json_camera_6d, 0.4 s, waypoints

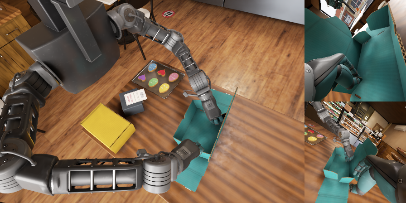R 122 193 634, 23 48 85, 71 -68 18, 31, tips 16 26 124, 21 70 125, 4 73 125, -12 74 122. L 310 96 870, 50 54 67, -14 -72 68, 0, tips 17 -39 123, 21 -50 126, 8 -50 125, -13 -50 120. Base. Camera 839, -14 -56 -82
{"right": {"position": [0.122, 0.193, 0.634], "rotation": [-0.662, -0.561, 0.498, 0.713, -0.677, 0.185], "gripper": 0.031, "thumb": [0.016, 0.026, 0.124], "index": [0.021, 0.070, 0.125], "middle": [0.004, 0.073, 0.125], "ring": [-0.012, 0.074, 0.122]}, "left": {"position": [0.310, 0.096, 0.870], "rotation": [-0.856, 0.431, 0.285, -0.135, -0.720, 0.681], "gripper": 0.000, "thumb": [0.017, -0.039, 0.123], "index": [0.021, -0.050, 0.126], "middle": [0.008, -0.050, 0.125], "ring": [-0.013, -0.050, 0.120]}, "base": [0.000, 0.000, 0.000]}

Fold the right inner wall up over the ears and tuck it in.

{"right": {"position": [0.097, 0.276, 0.650], "rotation": [-0.691, -0.538, 0.483, 0.670, -0.727, 0.150], "gripper": 0.039, "thumb": [0.015, 0.020, 0.124], "index": [0.021, 0.074, 0.125], "middle": [0.004, 0.074, 0.125], "ring": [-0.012, 0.074, 0.122]}, "left": {"position": [0.308, 0.099, 0.875], "rotation": [-0.860, 0.428, 0.278, -0.142, -0.724, 0.675], "gripper": 0.000, "thumb": [0.024, -0.073, 0.105], "index": [0.018, -0.026, 0.113], "middle": [0.005, -0.038, 0.119], "ring": [-0.012, -0.047, 0.118]}, "base": [0.000, -0.001, 0.000]}
